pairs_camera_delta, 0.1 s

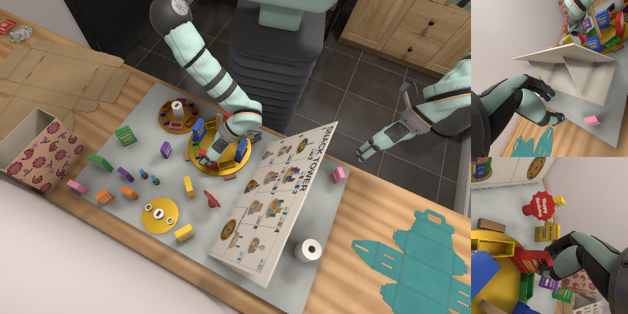R -88 -2 808, -45 15 88, -51 77 -39, 16, tips 12 22 105, 21 51 106, 6 52 105. L 341 -13 672, -5 43 90, 83 -48 27, 36, tips 13 -15 105, 21 -63 106, 5 -64 106. Base. Camera 825, 4 -43 -90

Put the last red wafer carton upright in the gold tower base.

R: position x=+0 y=-2 z=-3 grip=+6 thumb thumb_x=+0 thumb_y=-3 thumb_z=+0 index index_x=+0 index_y=+4 index_z=+0 middle middle_x=+0 middle_y=+5 middle_z=+0 | L: position x=+0 y=+0 z=+0 grip=+1 thumb thumb_x=+0 thumb_y=+0 thumb_z=+0 index index_x=+0 index_y=+0 index_z=+0 middle middle_x=+0 middle_y=+0 middle_z=+0 | base forward=+0 left=+0 turn_left=+0.0
